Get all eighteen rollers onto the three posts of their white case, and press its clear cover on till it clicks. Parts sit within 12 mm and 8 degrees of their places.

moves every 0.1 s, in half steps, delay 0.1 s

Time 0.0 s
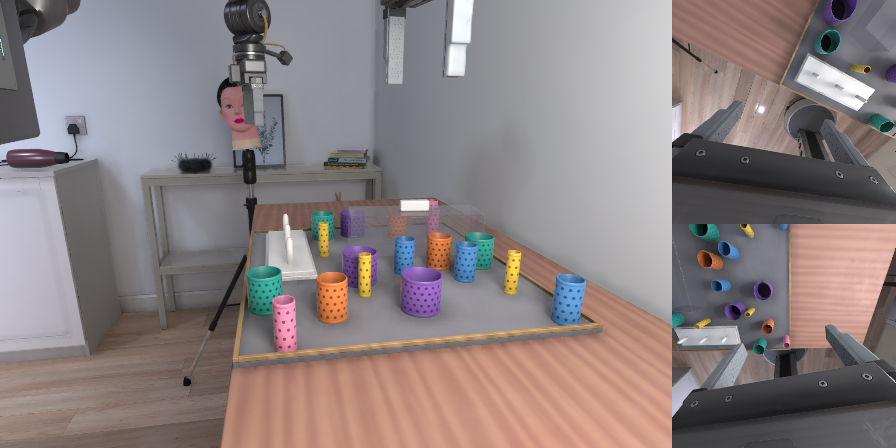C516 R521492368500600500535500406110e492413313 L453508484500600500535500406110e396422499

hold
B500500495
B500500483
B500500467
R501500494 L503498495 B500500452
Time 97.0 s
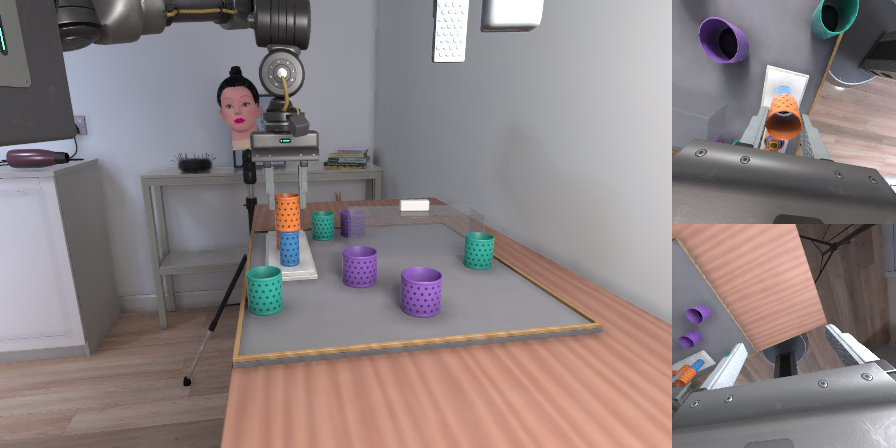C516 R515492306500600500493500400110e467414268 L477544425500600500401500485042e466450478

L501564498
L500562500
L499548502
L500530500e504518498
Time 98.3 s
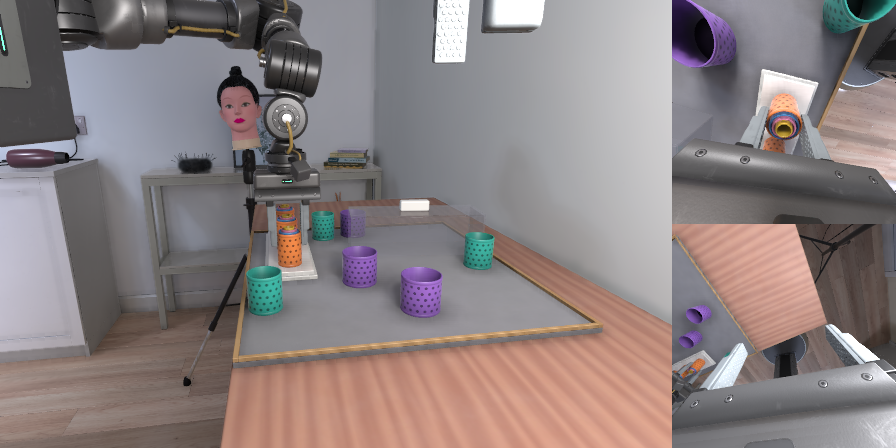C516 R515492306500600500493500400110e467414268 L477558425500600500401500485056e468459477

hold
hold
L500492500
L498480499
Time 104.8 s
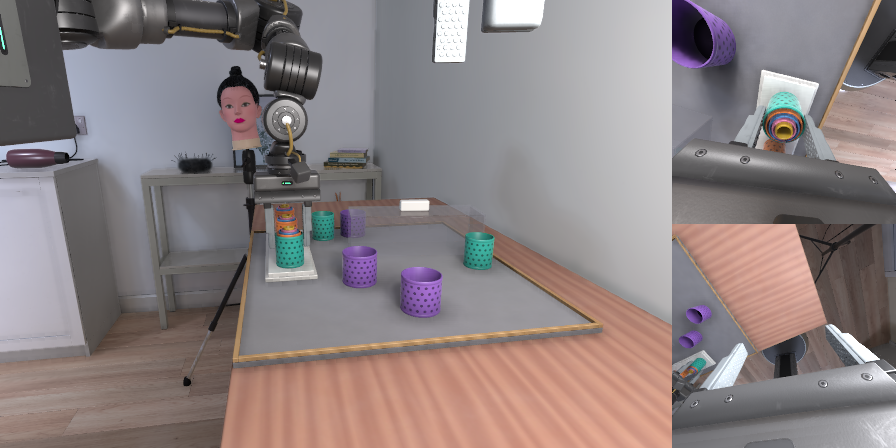C516 R515492306500600500493500400110e467413268 L477559425500600500401500485050e468460477

hold
L498498499
hold
L500490500
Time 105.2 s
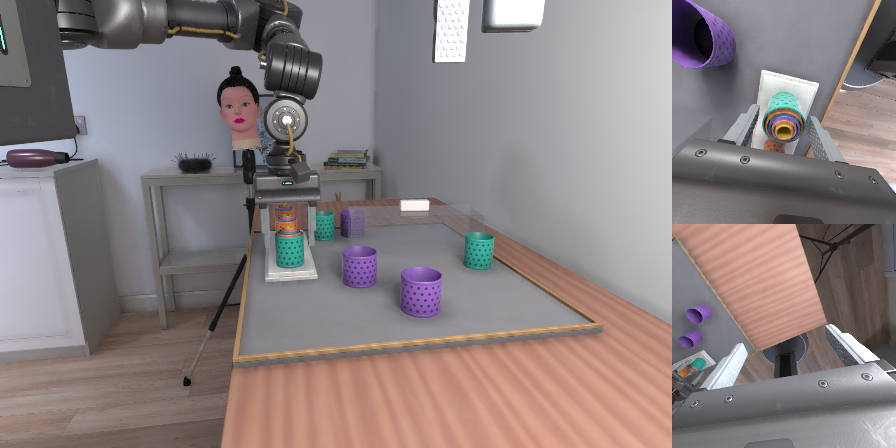C516 R515492306500600500493500400110e467413268 L477559425500600500401500485066e468460477

L500476500
L504454500
L509434501500498500500
L531438503498492499500e489454507
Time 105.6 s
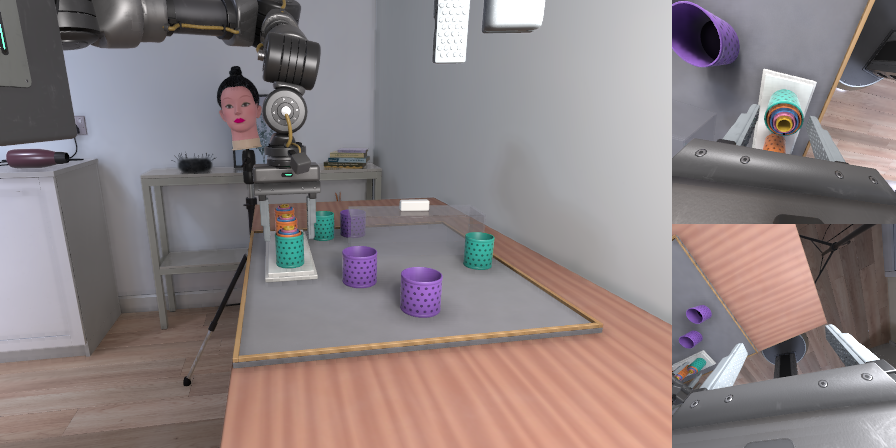C516 R515492306500600500493500400110e467413268 L478550425500600500401500485066e467454478

L566462503495486497500e494470501
L594486504493480496500e503490495
L608496503491476495500e511500486
L610500504491474495500
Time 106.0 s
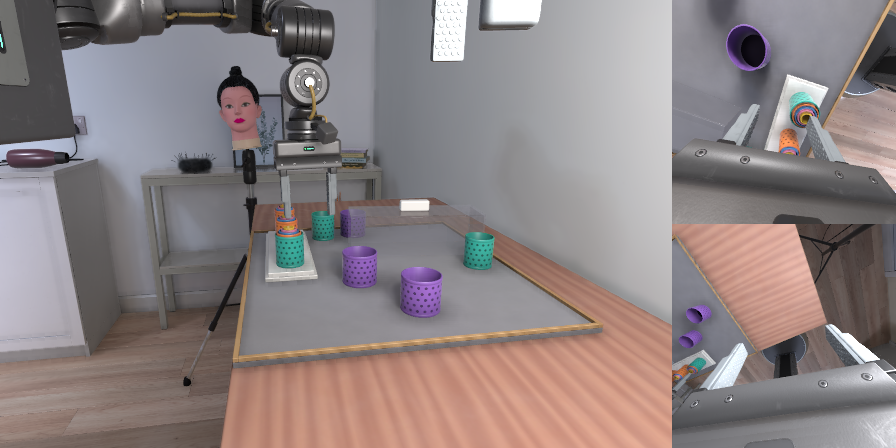C516 R515492306500600500493500400110e467414268 L492545425503600496404502474066e467450477

L611498507491474495500
L609498506491476495500
L609500506491476495500
L609502506491476495500
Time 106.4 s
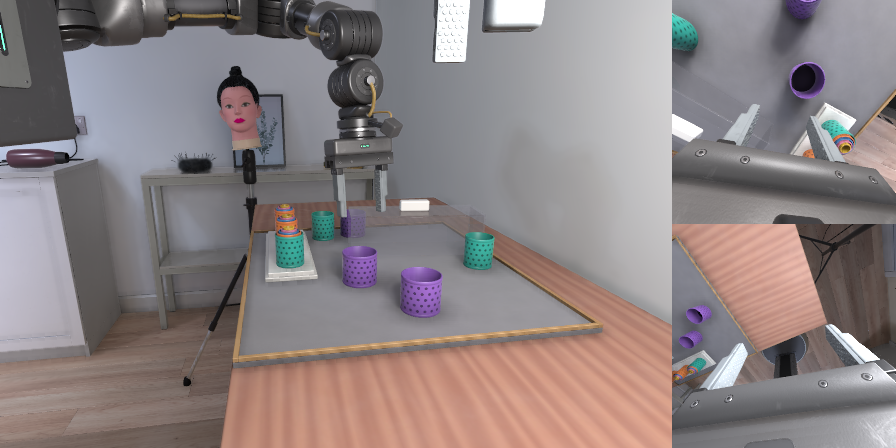C516 R515492306500600500493500400110e467414268 L515545426507599490410502457066e472453472

L609502506491474495500e533506454
L610500504493474493500e536510449
L610498504493474493500e538514441
L610500504491474495500
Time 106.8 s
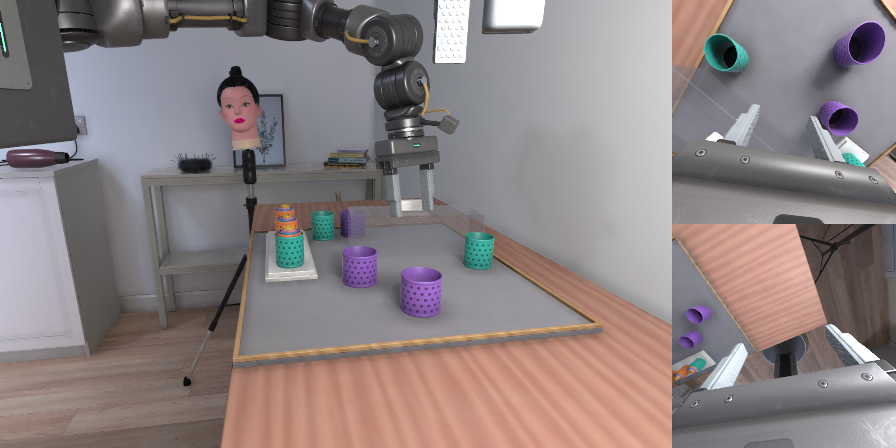C516 R516492306500600500493500400110e467413268 L538545428512598486419502441066e479455461

L612502505491474495500
L600510505494478494500
L581526505496482495500
L555536503498488496500
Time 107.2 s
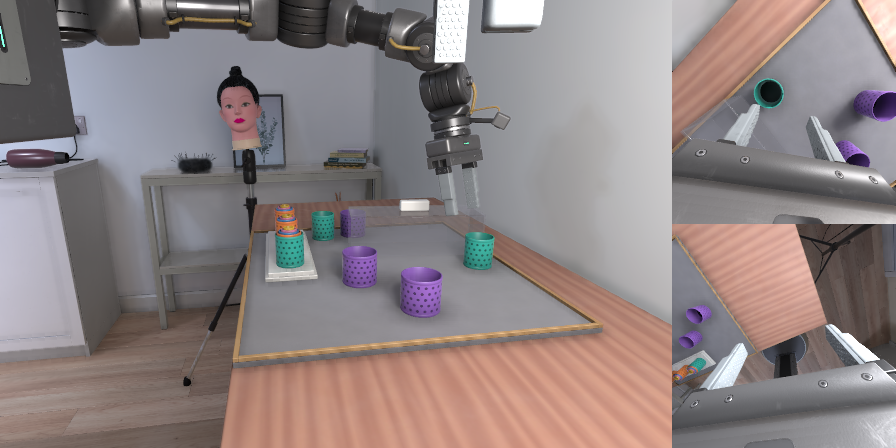C516 R516492306500600500493500400110e467413268 L562547429518597483432500427066e488463441

L526540500499494497500
L507534500
hold
L500506500
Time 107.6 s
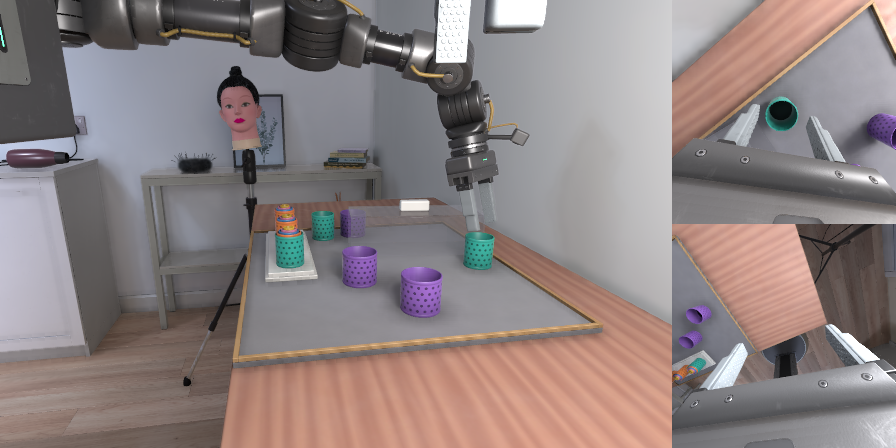C516 R516492306500600500493500400110e467413268 L565553429519597483434500425066e489470434

hold
hold
hold
hold
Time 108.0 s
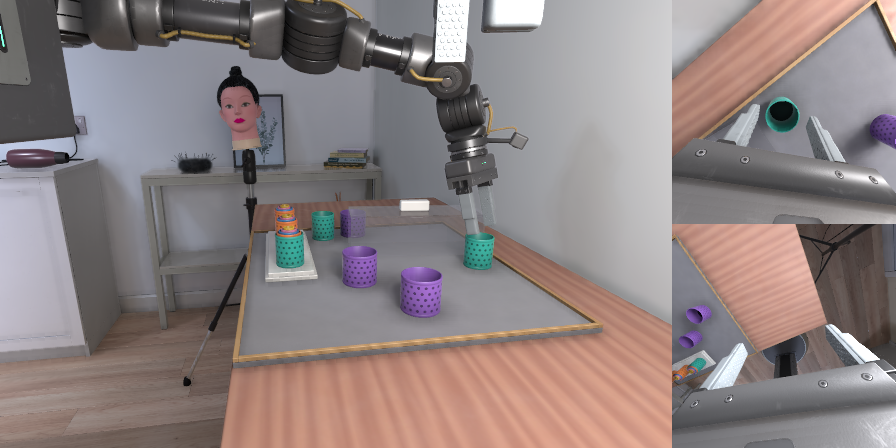C516 R515492306500600500493500400110e467413268 L565553429520597483434500425066e489470434

L499520502
L500540500e499534486
L500548500e500540481
L502538501e499534483
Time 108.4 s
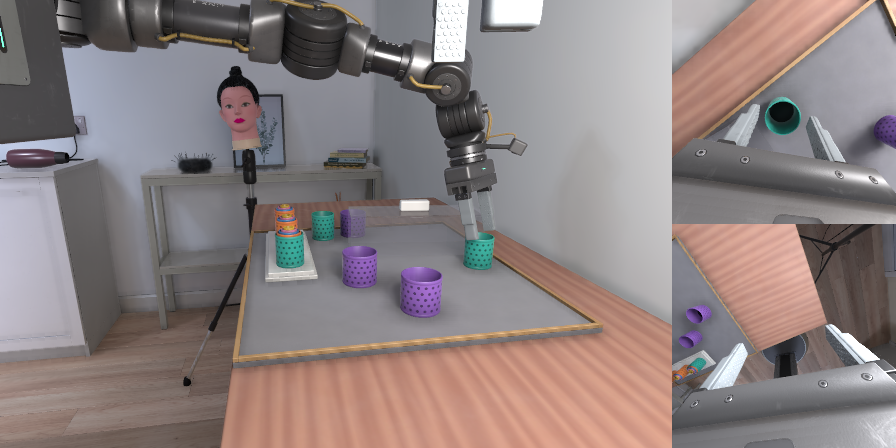C516 R515492306500600500493500400110e467414268 L565560429519597483434500425066e489475431

L500520500e499518490
Le498506499
hold
hold
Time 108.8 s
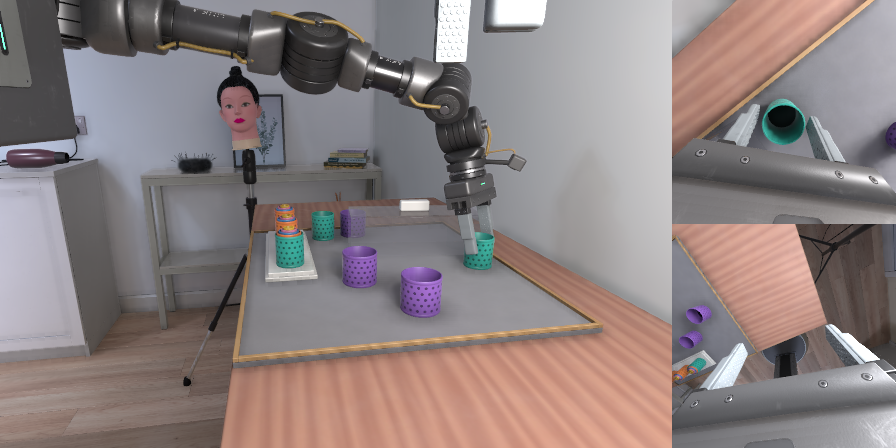C516 R515492306500600500493500400110e467414268 L565562429520597483433500425066e489478430

hold
L501500498500500500481
hold
hold
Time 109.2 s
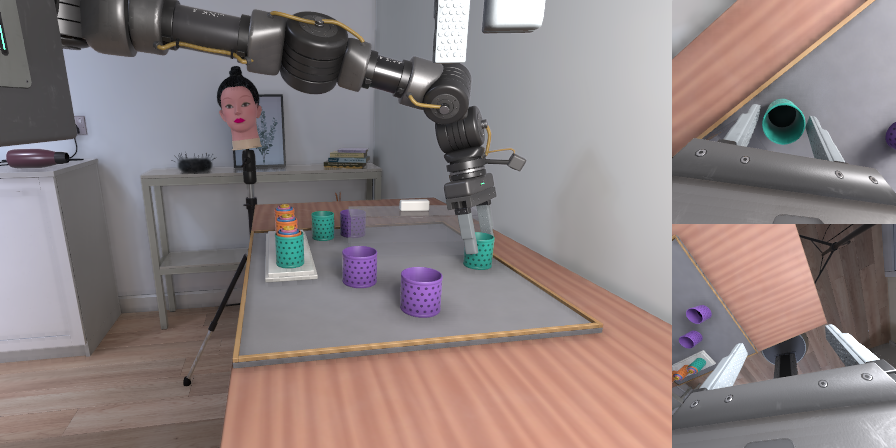C516 R516492306500600500493500400110e467414268 L565562429520597483433500425051e489478430

hold
L499490502
L496472502
L478454505499504502500
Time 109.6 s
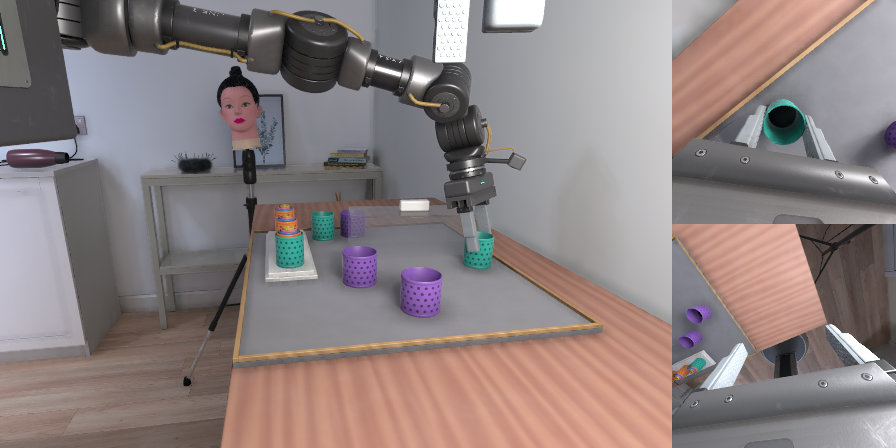C516 R516492306500600500493500400110e467414268 L565560429520597483434500425050e489475432

L453440508499510502500
L432430512500514500500
L418424515501518498500
L411428516500520500500
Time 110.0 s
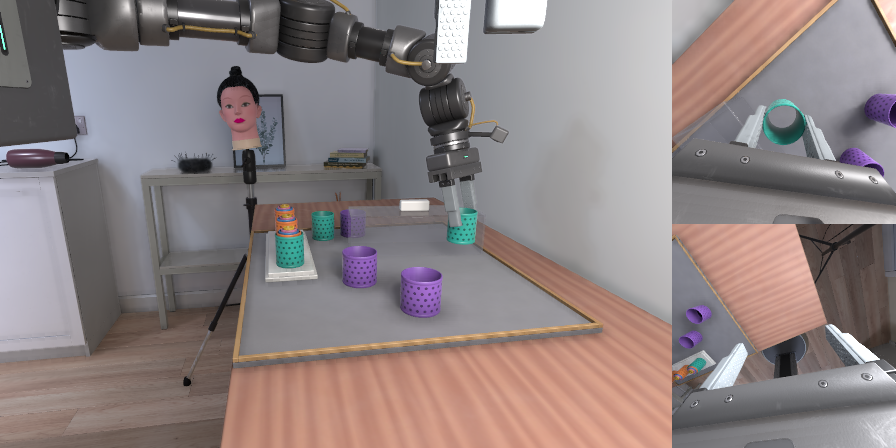C516 R515492307500600500493500400110e467414268 L550545432518597481426501433050e482462457

L403438516499522502500
L398452517499524502500
L390474519499524502500
L384492521499526502500
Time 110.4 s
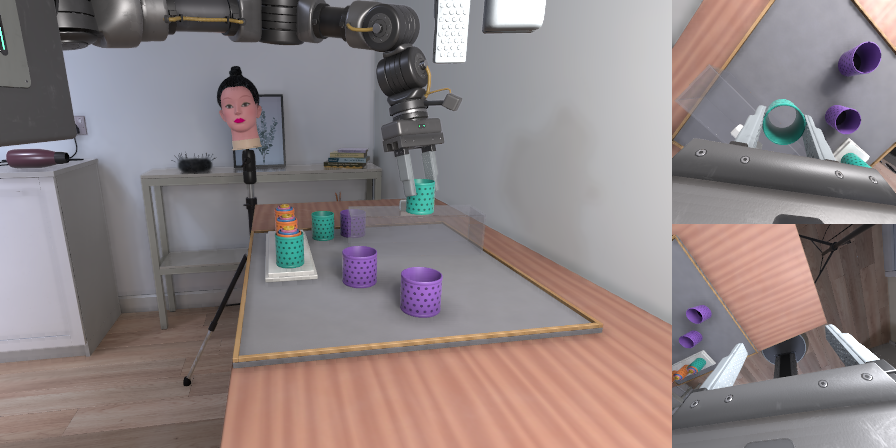C516 R515492306500600500493500400110e467414268 L529536435515597479416501446050e468455476

L381500521499526502500e427498573
L381500521499526502500e424496566
L383500520501526503500
L381502518500526504500
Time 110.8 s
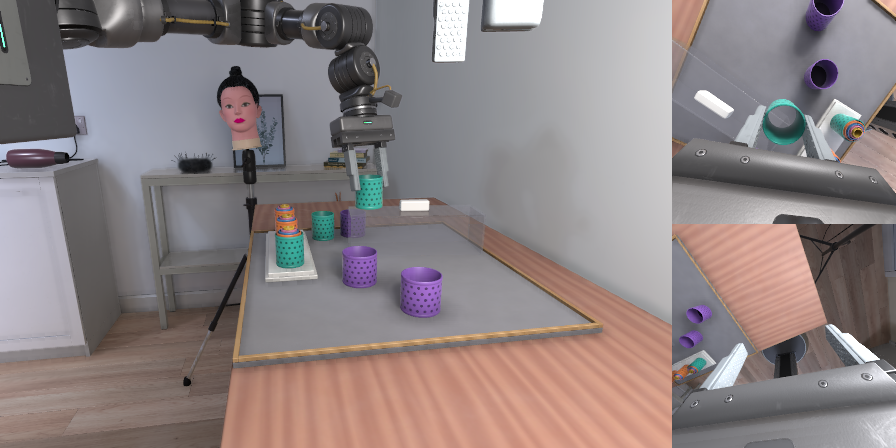C516 R515492306500600500493500400110e467414268 L505536440511597477407501462050e452455491

L381498518498526503500
L381500521499526502500
L384502521499524502500
L395506518501522503500
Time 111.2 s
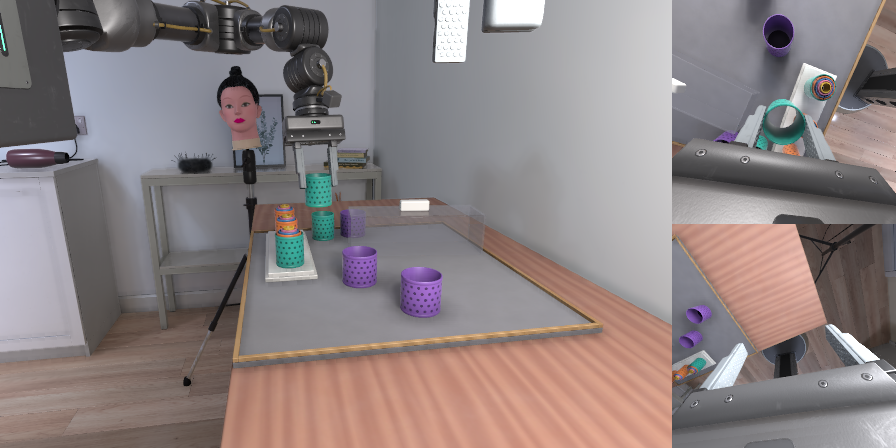C516 R515492306500600500493500400110e467414268 L484536444507596475403501477050e435458501

L427518512501516503500
L459526505501510503500
hold
L496506500
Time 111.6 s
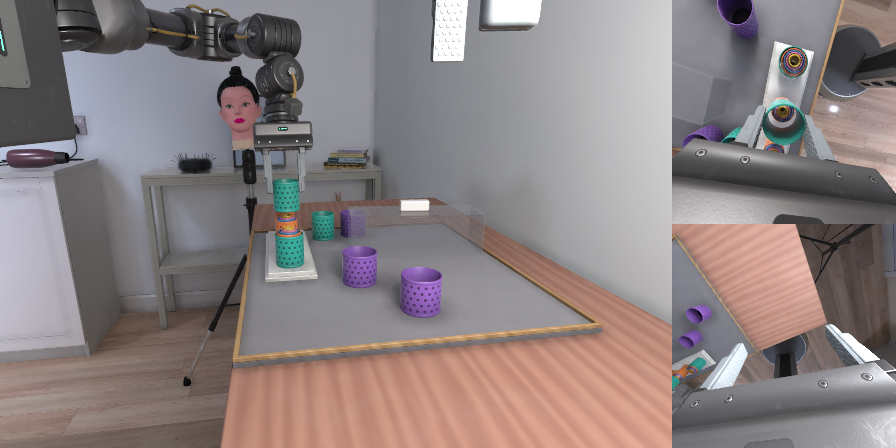C516 R516492306500600500493500400110e467414268 L474539445504597475401500485050e428461504

hold
L498500499
hold
L500508500
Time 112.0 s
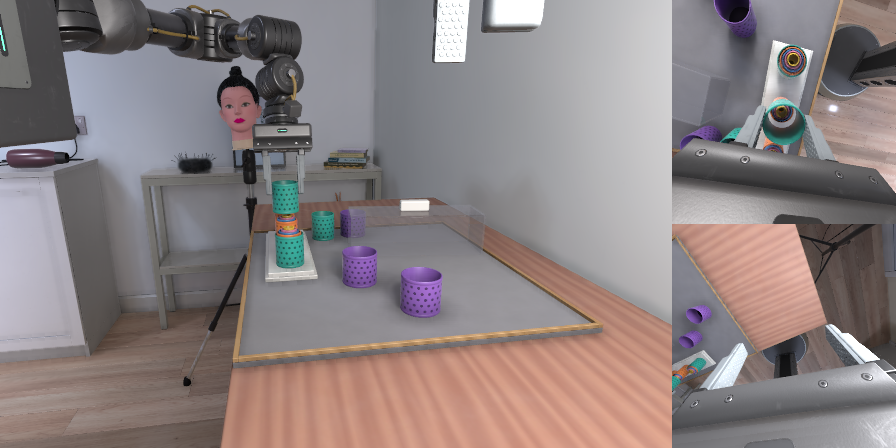C516 R515492306500600500493500400110e467414268 L474540445504597475401500485050e428461504

L499520497
L499538497
L501554498e511508497
L500564500e515510495
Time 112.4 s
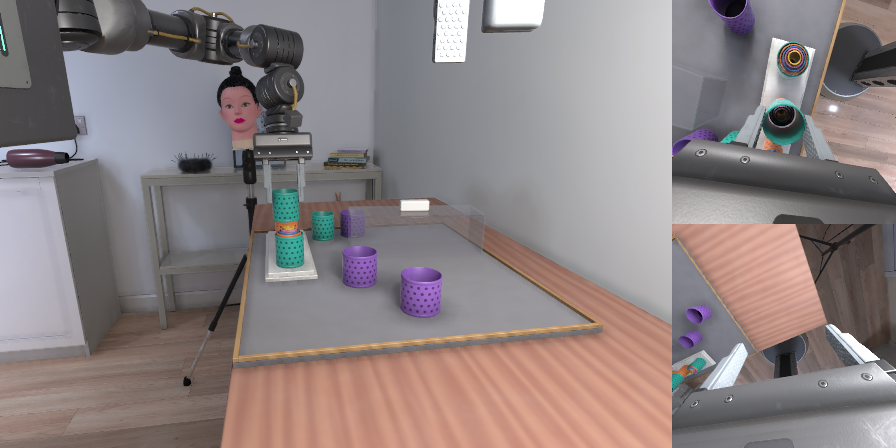C516 R515492306500600500493500400110e467414268 L474547445504597475401500485050e430462503

L500564500
L498552499
L500534500
L500516500
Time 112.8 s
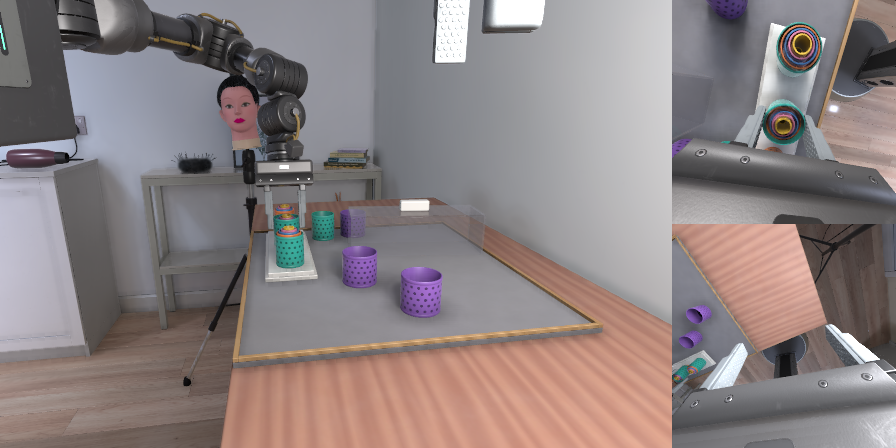C516 R516492306500600500493500400110e467414268 L474558445504597475401500485050e433465502

hold
hold
hold
L500500500500500500516
hold
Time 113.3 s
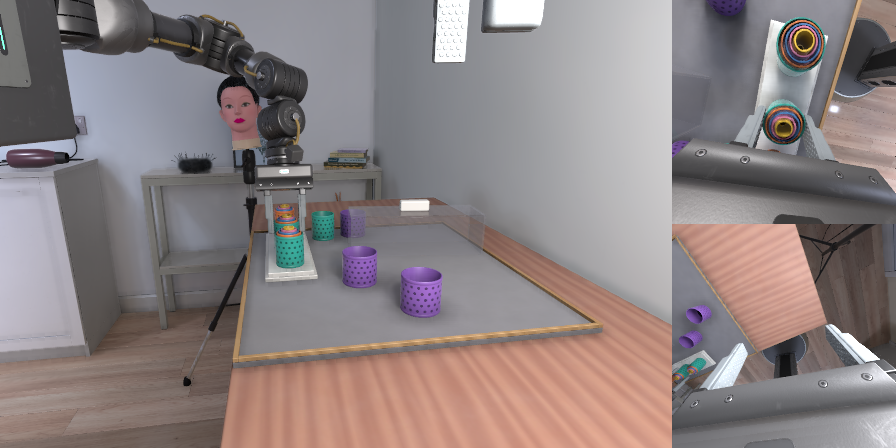C516 R515492306500600500493500400110e467414268 L474559445504597475401500485054e433465502

L500498500
hold
L500494500
L500482500
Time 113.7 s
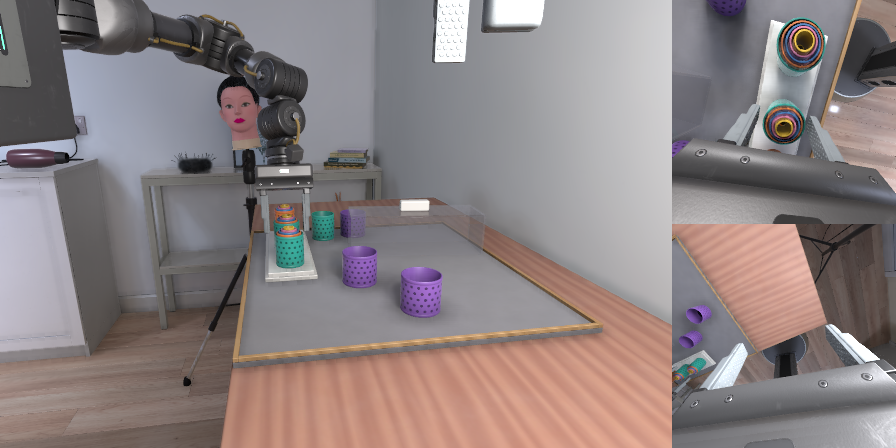C516 R515492306500600500493500400110e467414268 L474558445504597475401500485066e432465502

L501464503
L504446509503504499500
L511440521506512499500
L524458538510520499500
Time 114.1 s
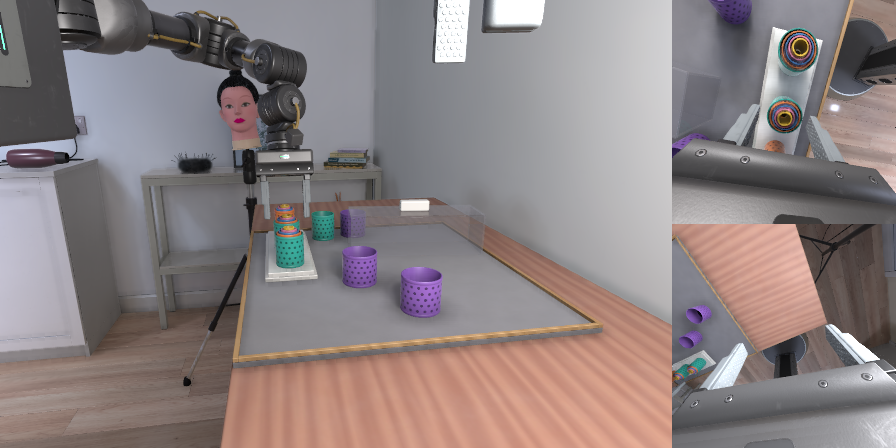C516 R515492306500600500493500400110e467414268 L475547448503597477400501491066e430462503

L532480555514528499500
L537494562516532500500
L539498563517532499500
L537502562515532498500e523486489
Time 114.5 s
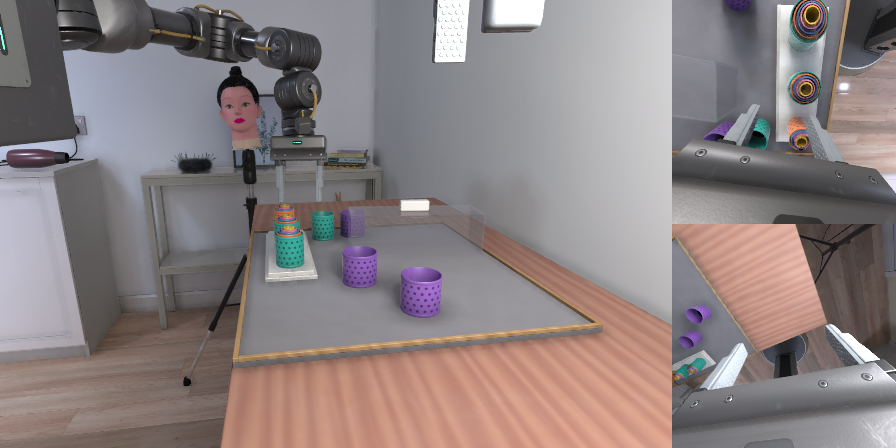C516 R516492306500600500493500400110e467414268 L483546461500599487401502513066e434460501

L535508561515532498500
L535520561518532497500
L532532555515528498500
L523538540511518497500
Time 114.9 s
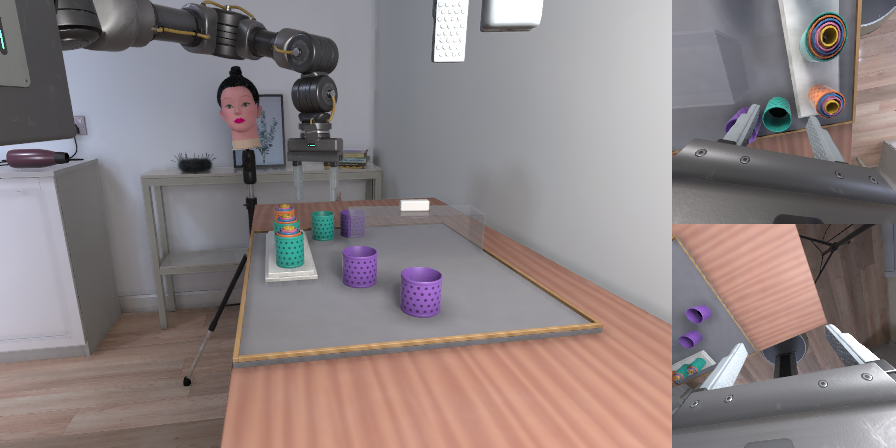C516 R515492306500600500493500400110e467413268 L489550472499600497405501532066e439460499

L512532522506510499500
L504518509
hold
hold
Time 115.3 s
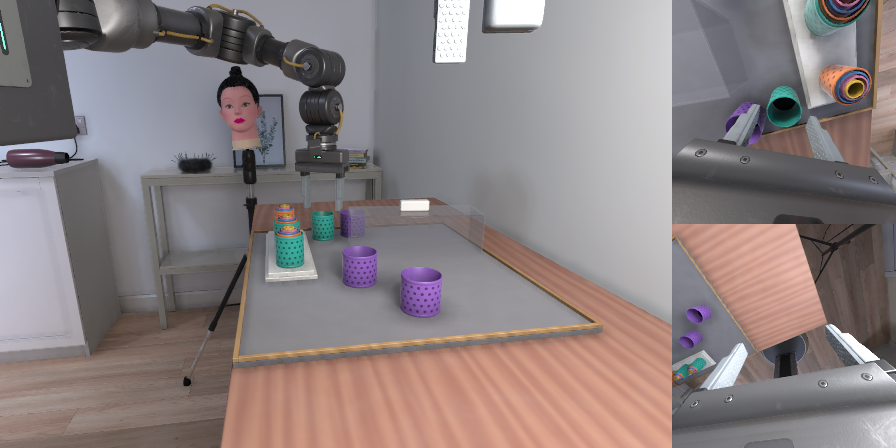C516 R515492306500600500493500400110e467413268 L491554475500600499407500537066e441461498

hold
L499520497
L499538497
L498542499
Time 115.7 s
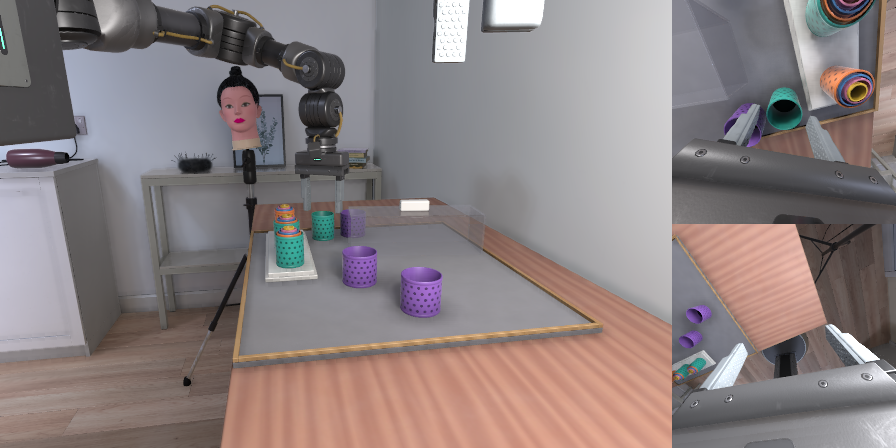C516 R515492306500600500493500400110e467413268 L491559474500600499407500537066e442462498

L500532500
L500518500501500498500
hold
L498500499
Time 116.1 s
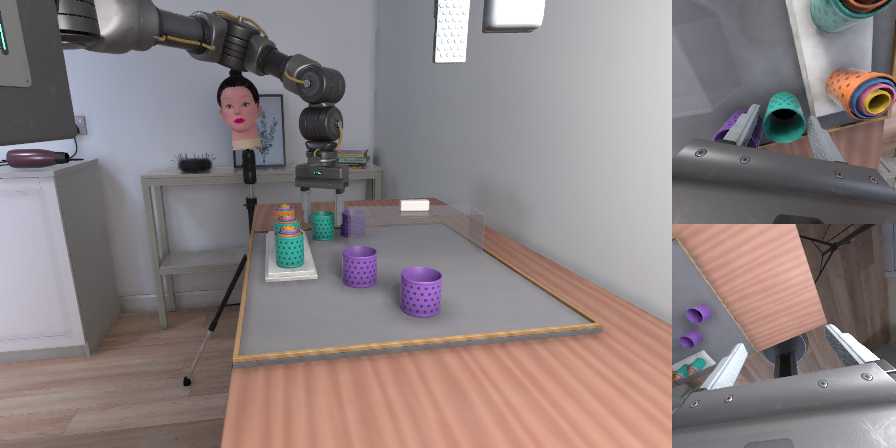C516 R515492306500600500493500400110e467413268 L491562474500600500407500537066e442464497

hold
hold
L500500500500500500482
hold
hold
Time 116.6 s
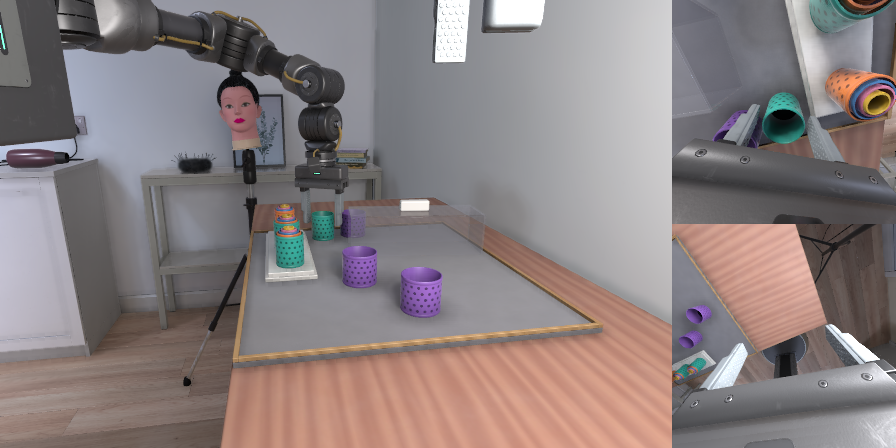C516 R515492306500600500493500400110e467413268 L491563474500600500407500537060e442464497

hold
hold
hold
L500490500
L498474499
